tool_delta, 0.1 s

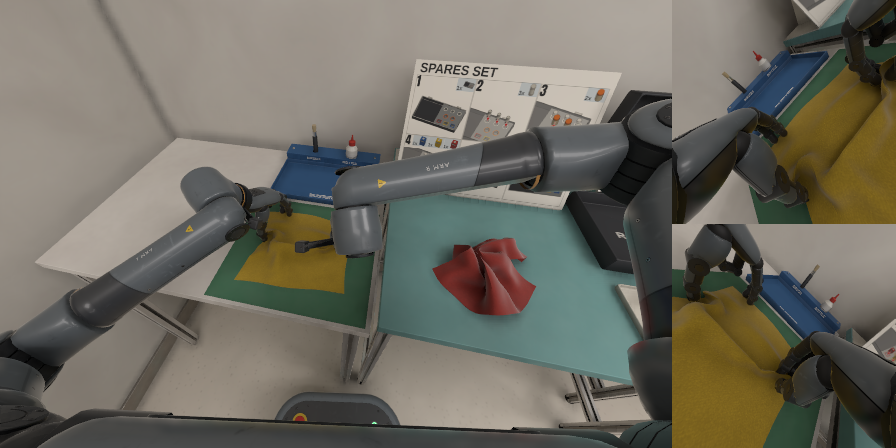R 9 488 338, -1 100 1, -3 -1 100, 0, tips 18 43 121, 25 59 124, 6 60 123, -14 43 56. L -159 488 414, 1 100 3, -47 3 -88, 79, tips 20 1 123, 28 -95 125, 6 -95 124, -13 -41 66. Base. Head 2 50. Camera 1257, 0 77 64, 100 0 0

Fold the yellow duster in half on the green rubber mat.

R500500501500500500500t502521490i499486495m500490495r500500500 L491504504500500500499t497499500i500500500m500500500r500500499 B500500500
